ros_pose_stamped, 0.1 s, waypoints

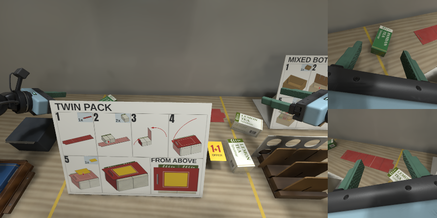R 503 -334 236, 82 44 -37, 48 -88 0, 79. L 586 359 150, 69 -48 -54, -56 -83 1, 79. Base. Head 0 46. Camera 167 0 528, 70 0 -72, 0 -100 0
right_pose: {position: {x: 0.5034, y: -0.3344, z: 0.2357}, orientation: {x: -0.801, y: -0.204, z: -0.546, w: 0.137}}
right_gripper: {position: 0.0787}
left_pose: {position: {x: 0.5864, y: 0.3595, z: 0.1496}, orientation: {x: 0.839, y: -0.256, z: 0.458, w: 0.144}}
left_gripper: {position: 0.0788}
base: {forward: 0.0000, left: 0.0000, turn_left: 0.000}
head: {pan: 0.001, tilt: 0.802}

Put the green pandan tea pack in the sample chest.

right_pose: {position: {x: 0.5040, y: -0.3343, z: 0.2356}, orientation: {x: -0.801, y: -0.209, z: -0.543, w: 0.141}}
left_pose: {position: {x: 0.6061, y: 0.3502, z: 0.1354}, orientation: {x: 0.843, y: -0.242, z: 0.460, w: 0.136}}
base: {forward: -0.0004, left: 0.0000, turn_left: 0.000}
head: {pan: -0.002, tilt: 0.802}
